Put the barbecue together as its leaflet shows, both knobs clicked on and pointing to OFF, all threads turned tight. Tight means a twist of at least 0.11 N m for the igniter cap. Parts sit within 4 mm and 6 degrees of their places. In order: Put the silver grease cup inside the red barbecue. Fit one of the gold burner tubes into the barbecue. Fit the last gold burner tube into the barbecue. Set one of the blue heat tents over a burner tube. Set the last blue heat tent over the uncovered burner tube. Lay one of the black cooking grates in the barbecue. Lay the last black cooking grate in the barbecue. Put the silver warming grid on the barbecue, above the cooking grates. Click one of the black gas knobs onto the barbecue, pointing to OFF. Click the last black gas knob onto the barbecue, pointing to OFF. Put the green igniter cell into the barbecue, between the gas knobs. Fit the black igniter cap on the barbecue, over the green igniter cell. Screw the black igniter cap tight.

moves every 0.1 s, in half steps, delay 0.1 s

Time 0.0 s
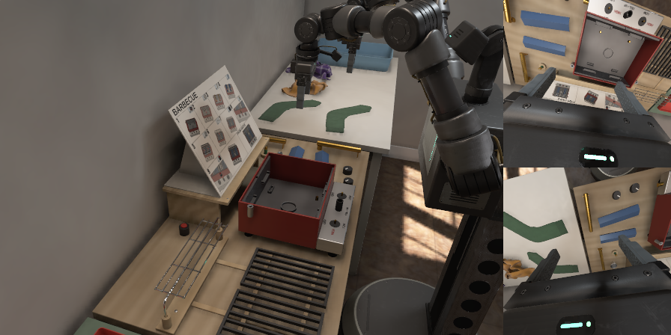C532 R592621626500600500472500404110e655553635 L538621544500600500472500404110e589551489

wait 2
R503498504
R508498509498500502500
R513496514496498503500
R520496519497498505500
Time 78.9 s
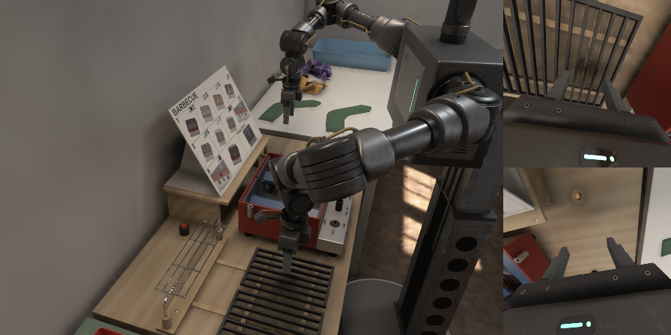C532 R535668609500600500532500595070e570572650 L525700445500600500532500595060e532594396

L502572498
L500552500
L500534500
L500516500
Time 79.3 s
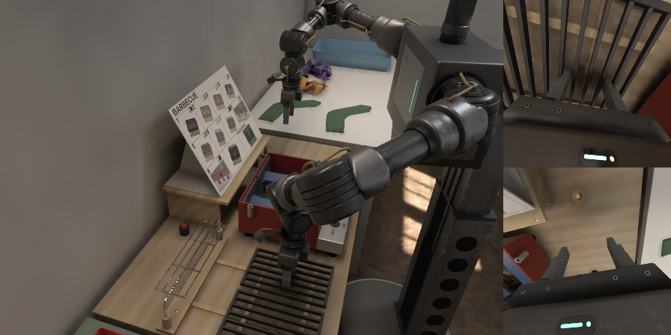C532 R535668608500600500532500595070e570572650 L526711445500600500532500595060e533603398

hold
hold
hold
L500498500500500500481
hold
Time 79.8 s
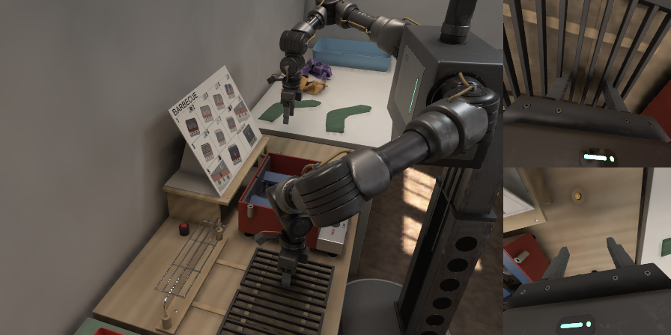C532 R535668608500600500532500595070e570572650 L526712445500600500532500595060e533604398

hold
L500500500
L500494500
L500486500
L500464500
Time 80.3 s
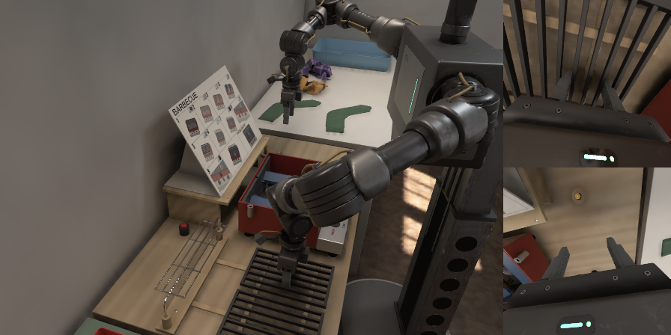C532 R535668608500600500532500595070e570572650 L526712445500600500532500595052e533603397

L500436502
L500404502
L500382502
L501380508e499416492
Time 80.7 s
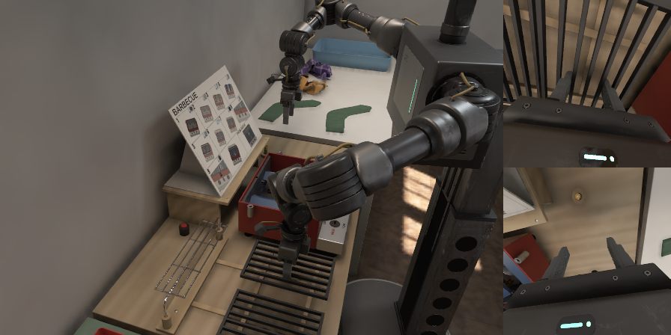C532 R535668608500600500532500595070e570572650 L525698445500600500532500595052e533593394

L504394522e494424509
L507414550e480440534
L512436585e461456572
L515452611
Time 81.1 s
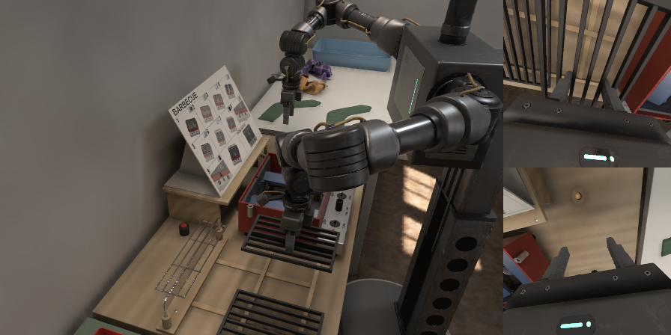C532 R535668608500600500532500595070e570572650 L526679451500600500531500595052e530580400

L515460623
L515462625
L517462623
L519464623e477474626
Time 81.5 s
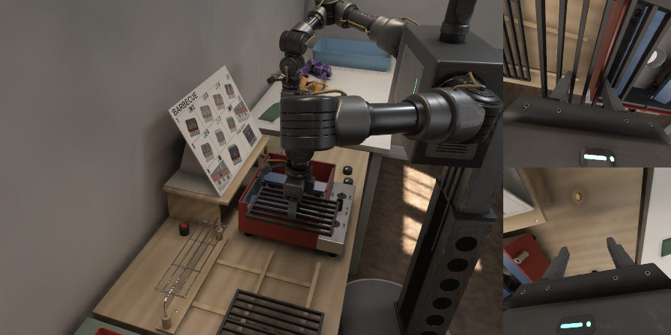C532 R535668609500600500532500595070e570572650 L529672475500600500531500595052e521576425

L519468623e484474625
L517470625e492480623
L517474625e503486624
L517478625e510482622
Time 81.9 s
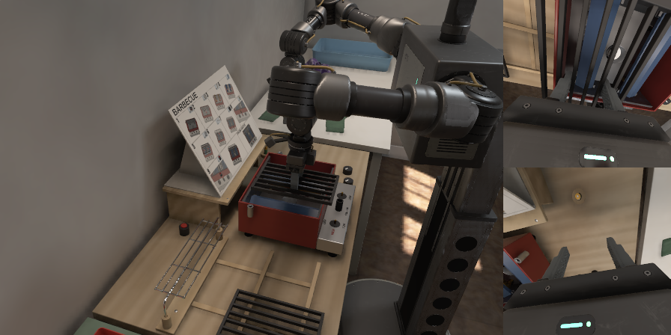C532 R535668608500600500532500595070e570572650 L533666500500600500531500595052e519572450

L517480625e521470624
L516480621e528468619
L516484609e532482606
L512486587e527494580
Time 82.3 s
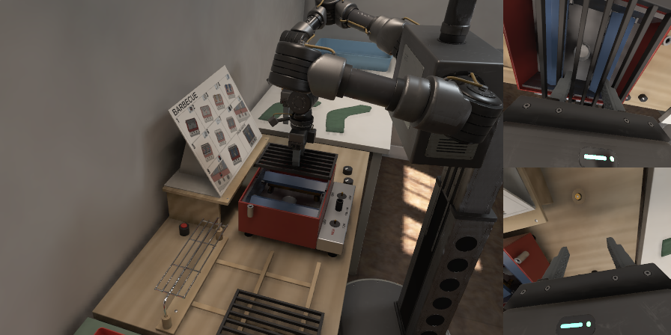C532 R535668609500600500532500595070e570572650 L536664525500600499532500595052e524568474

L507490560e520498553
L502492530e511498528
L502494510e504498509
Le500498500
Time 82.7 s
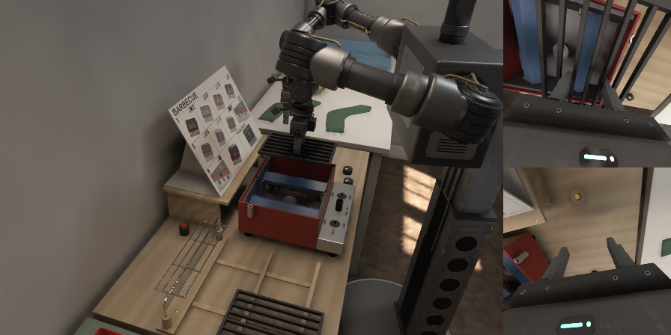C532 R535668609500600500532500595070e570572650 L537662536500600500532500595052e526568482

hold
hold
L500494500
hold
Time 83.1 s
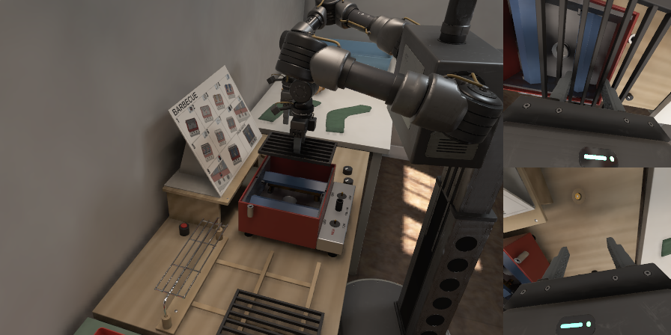C532 R535668609500600500532500595070e570572650 L537662536500600500532500595052e526568481

hold
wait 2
L500506498498500502500
L499518496496500503500
L499534492495500505500
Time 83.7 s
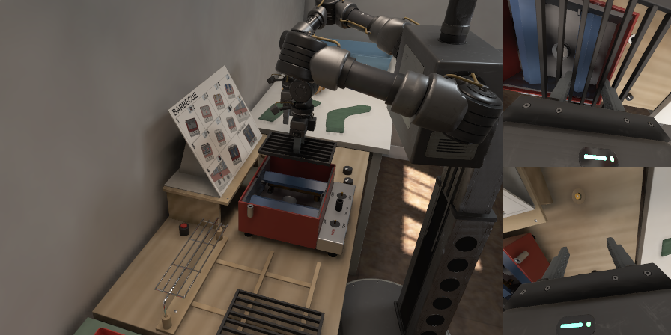C532 R535668609500600500532500595070e570572650 L537664536499600499532501595052e526569482

L494546489493500507500
L494550489494500509500
L496544489495500507500
L499534492497500505500
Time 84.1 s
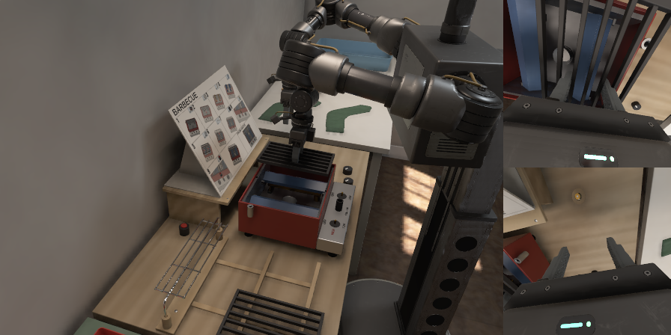C532 R535668609500600500532500595070e570572650 L536674534494600495532507595052e527576486

L502526498
L502518502
L504512501
L506506501
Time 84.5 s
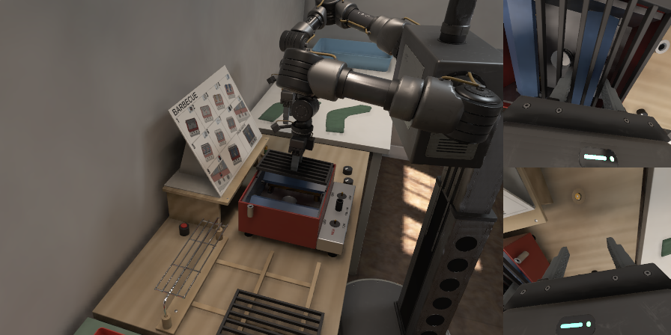C532 R535668609500600500532500595070e570572650 L536680534493600494532508595052e527580487

L508502501502500498500
L506504501505500493500
L502510500506500491500
L500512500507498493500
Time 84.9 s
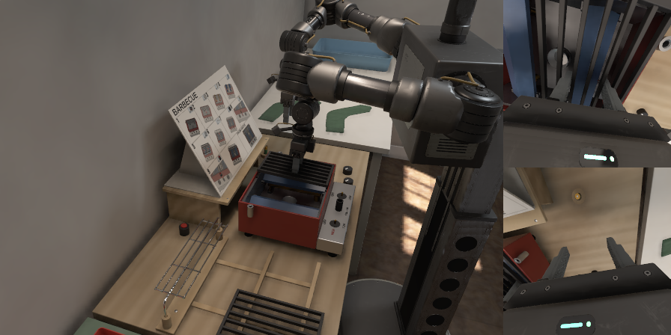C532 R535668609500600500532500595070e570572650 L537682534496600496532505595052e526582485

L500508500507500495500e493504483
L500504500
hold
hold
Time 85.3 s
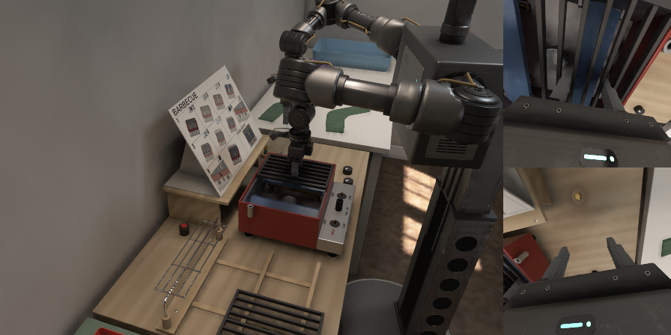C532 R535668609500600500532500595070e570572650 L537683534500600500532500595052e525583483

hold
L500496500
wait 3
L500500500500500500510
L500500500500500500507
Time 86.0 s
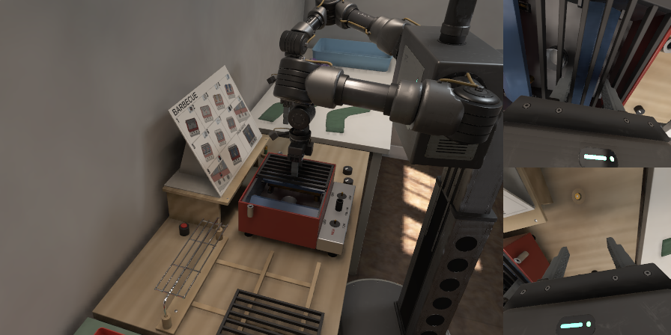C532 R535668609500600500532500595070e570572650 L537683534500600500532500595052e525583483

hold
hold
hold
L502496498
L502490498
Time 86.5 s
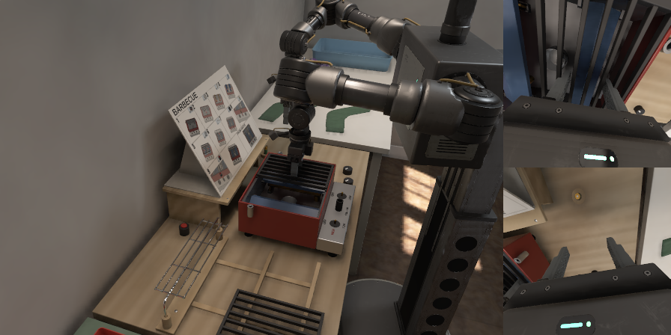C532 R535668609500600500532500595070e570572650 L537684534500600500532500595059e525583483

L502476500
L500462498
L495454487
L493456471
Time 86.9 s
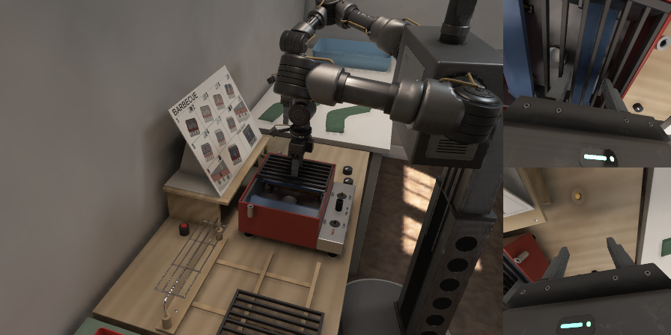C532 R535668609500600500532500595070e570572650 L537678534500600500532500595059e525578481

L487472439
L477488411
L471498387
L467500378e481486386
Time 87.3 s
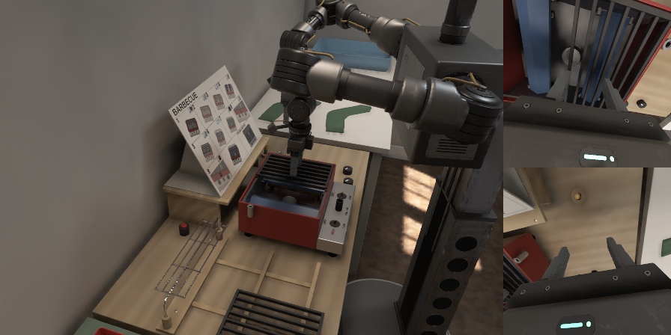C532 R535668609500600500532500595070e570572650 L533673520500600500532500595059e520575465

L469500376
L469498376
L471500375
L471504375
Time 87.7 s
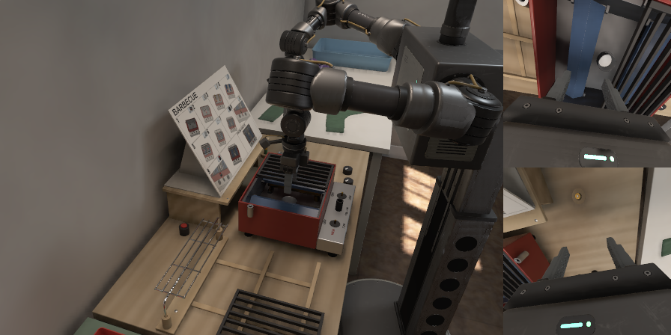C532 R535668609500600500532500595070e570572650 L527673496500600500532500595059e519573440

L473508375e517496383
L473510375
L475512376
L477518376
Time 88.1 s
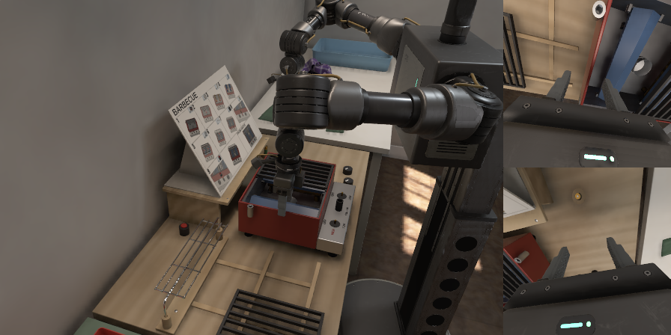C532 R535668608500600500532500595070e570572650 L521675470500600500532500595059e524573416

L479520378
L481524377e553532391
L481528377
L483530377
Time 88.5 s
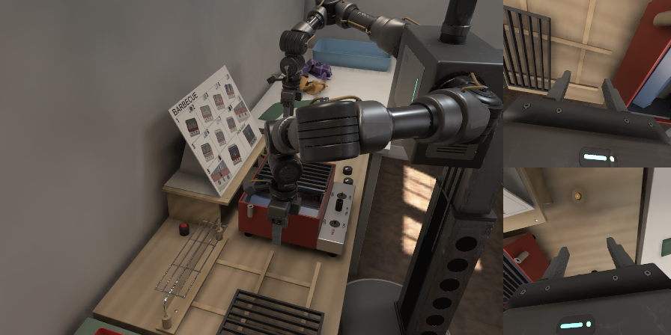C532 R535668609500600500532500595070e570572650 L517679446500600500532500595059e534578394

L483530377e562536417
L486532379
L487532384
L487528397
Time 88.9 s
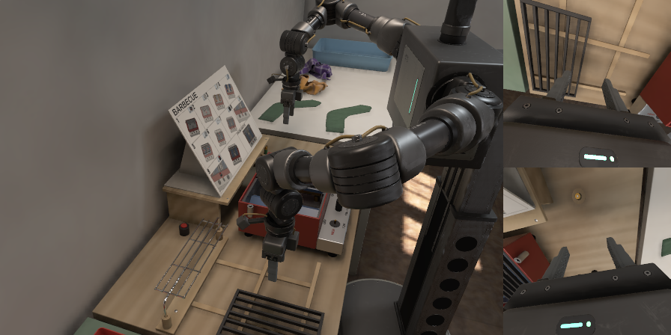C532 R535668608500600500532500595070e570572650 L514686421500600500532500595059e546584378

L490520423e537524467
L493514450
L497506474
hold
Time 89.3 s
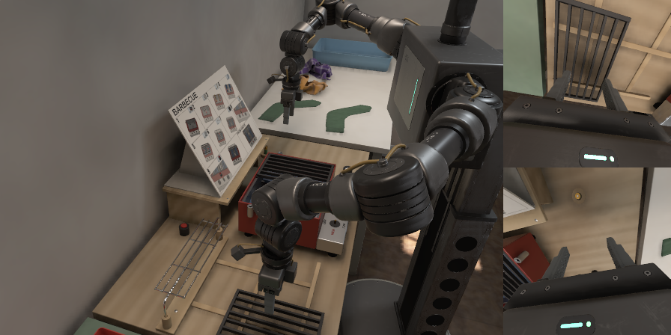C532 R535668608500600500532500595070e570572650 L512690407500600500532500595059e552588373

hold
hold
hold
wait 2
L500514500
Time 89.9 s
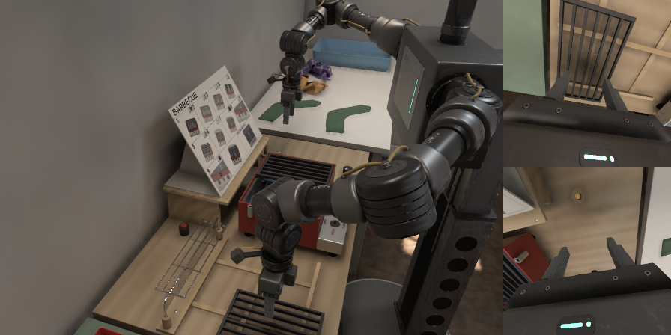C532 R535668608500600500532500595070e570572650 L512690406500600500532500595059e552588373

L502532500
L502560498
L502578498500498500500
L502582500
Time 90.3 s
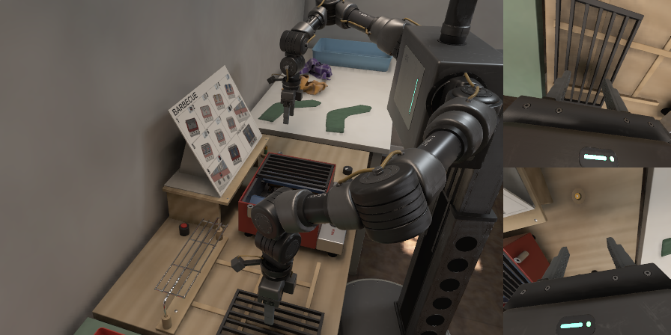C532 R535668609500600500532500595070e570572650 L512700406500600500532500595059e550593375

L502572500
L500552500
L500532500
L500514500
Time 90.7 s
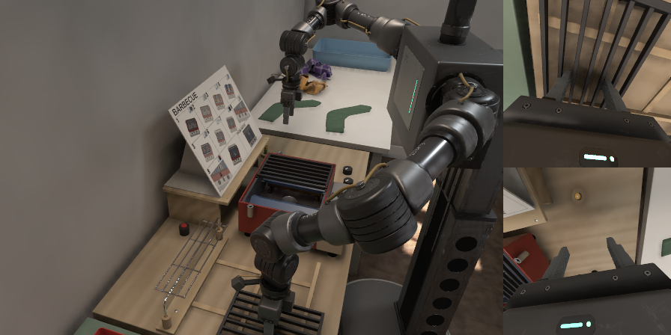C532 R535668608500600500532500595070e570572650 L512711406500600500531500595059e548600378

L502506500
hold
hold
hold
L500498500500500500481
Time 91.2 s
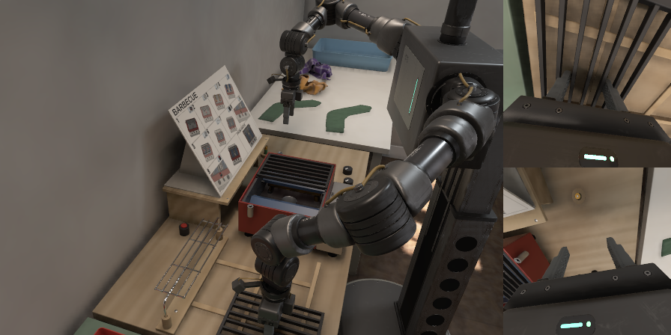C532 R535668609500600500532500595070e570572650 L513712406500600500531500595059e548600378

hold
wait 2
L498494500
L498486500
L502466512
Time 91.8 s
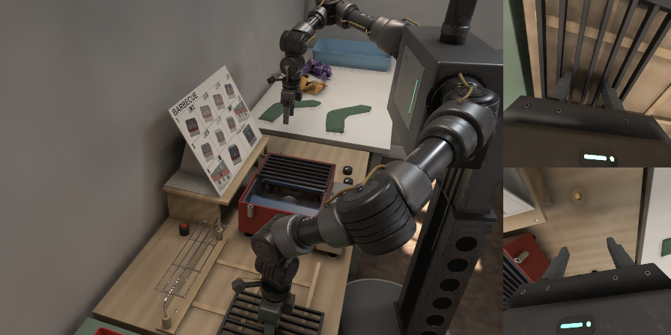C532 R535668608500600500532500595070e570572650 L513712406500600500531500595052e548600378

L507446529
L514426556
L521416582e480456514
L525414603
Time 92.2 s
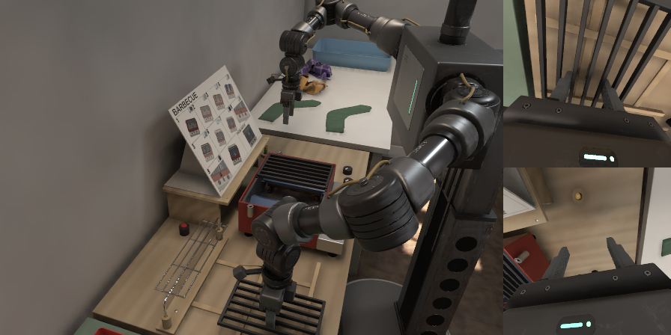C532 R535668608500600500532500595070e570572650 L514702413500600500531500595052e547594378

L525416611
L523422616
L522426618
L521432622e440460580
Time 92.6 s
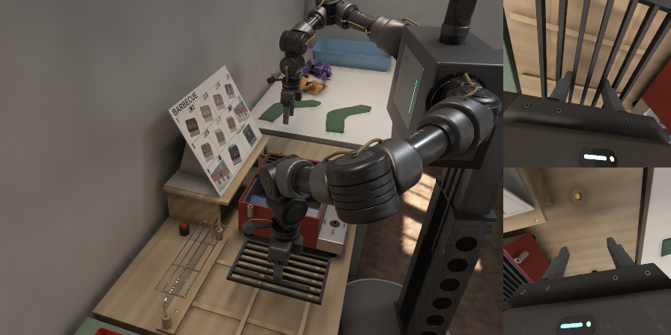C532 R535668608500600500532500595070e570572650 L519686435500600500531500595052e538587388

L517438625e438460593
L514444630e440464605
L512450632e445466618
L510452632e452450627
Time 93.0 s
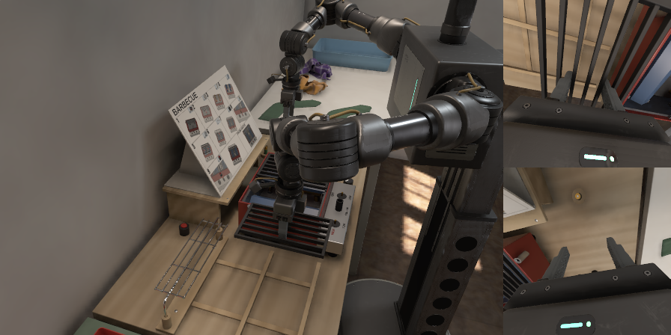C532 R535668608500600500532500595070e570572650 L522675460500600500531500595052e526580409

L508452631e463446629
L511456624e475460627
L510458618e484468613
L508464596e492476591
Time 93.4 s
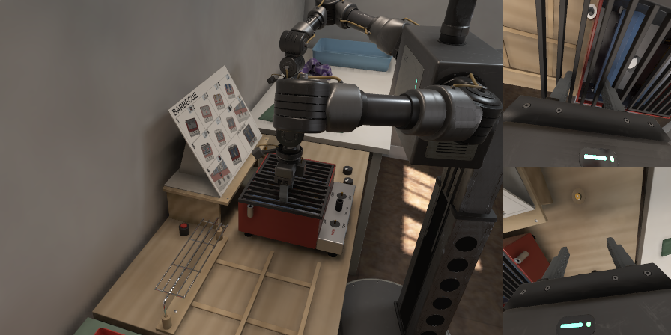C532 R535668609500600500532500595070e570572650 L524666486500600499531501595052e520571434

L505474568e498484564
L503484536e500488535
hold
L500494502
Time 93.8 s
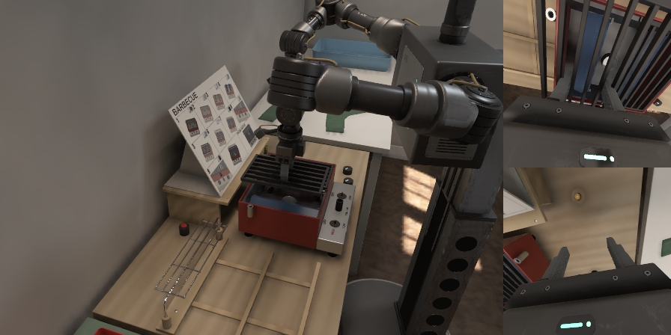C532 R535668609500600500532500595070e570572650 L525663498500600500531500595052e519569443

hold
hold
hold
hold
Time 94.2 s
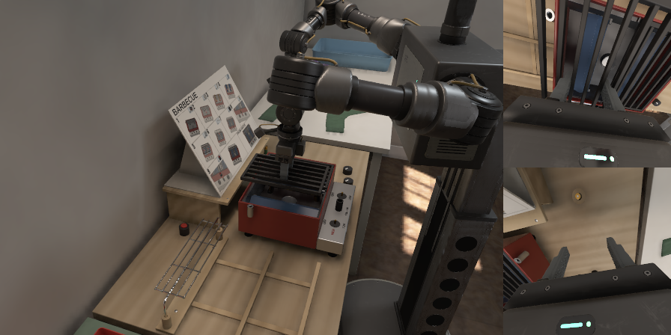C532 R535668609500600500532500595070e570572650 L524663498500600500531500595052e519569443

hold
L502504500502502502500
L500516500504502501500
L500534502506500501500
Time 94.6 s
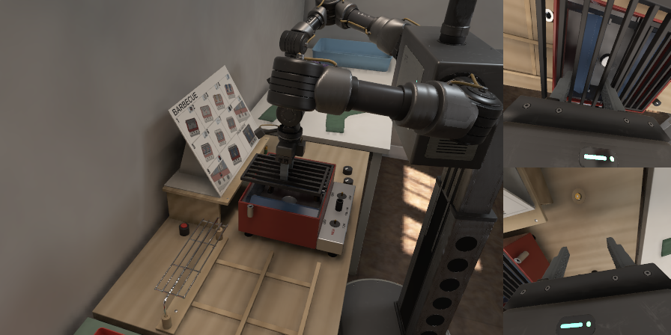C532 R535668609500600500532500595070e570572650 L525664498500600501532499595052e519571442

L498546502511498502500
L500550502511500502500
L500546500509500502500
L500534500506500501500
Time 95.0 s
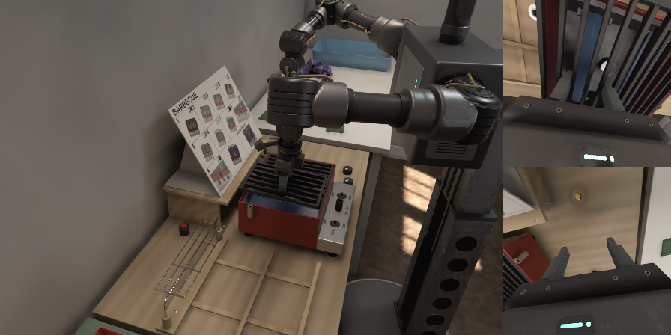C532 R535668608500600500532500595070e570572650 L524675499498600508532493595052e518580439

L502526500
L502516500
L504512497
L503506495498500500500
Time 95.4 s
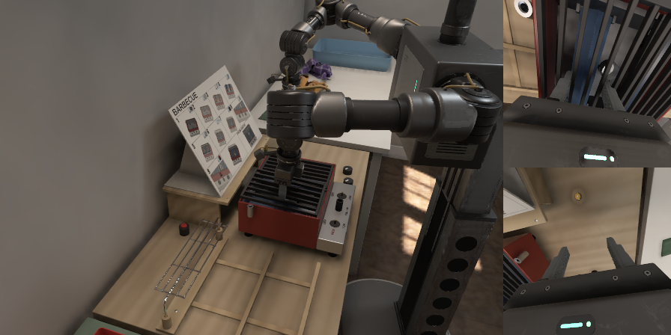C532 R535668609500600500532500595070e570572650 L524680499498600509532492594052e518585438

L505502493
L503504495494500499500
L504508497489500498500
L502512500489500496500
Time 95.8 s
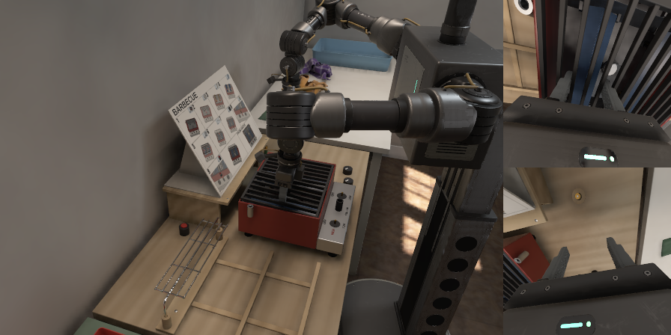C532 R535668608500600500532500595070e570572650 L525682498498600504532497595052e518585441

L502512502491500494500
hold
L500500500
hold
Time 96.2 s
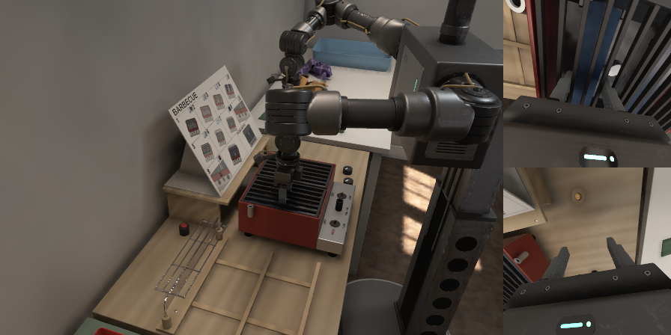C532 R535668609500600500532500595070e570572650 L525684498501600500532500595052e518586445

hold
hold
L500502500500500502510
L500502500500500502507
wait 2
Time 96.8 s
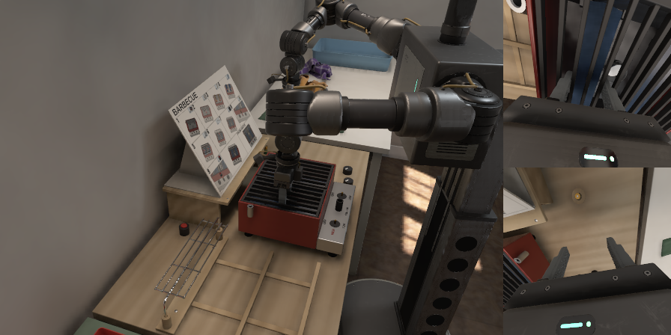C532 R535668609500600500532500595070e570572650 L525684498500600500532500595061e518586445

L502496500
L502490498
L500478498
L500466500
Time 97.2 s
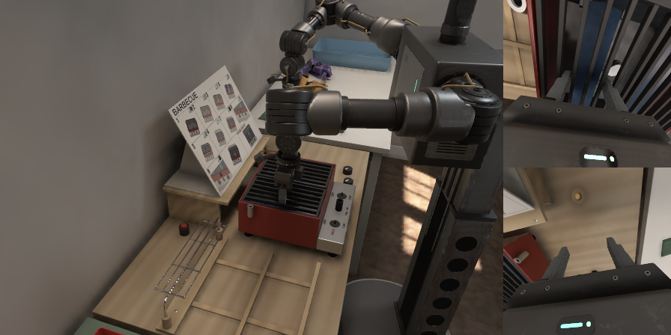C532 R535668609500600500532500595070e570572650 L525683498500600500532500595059e518585444

L493450495500496500539e502456491
L485438486500490500500e505446481
L464448470500474500500
L440474448500456500500
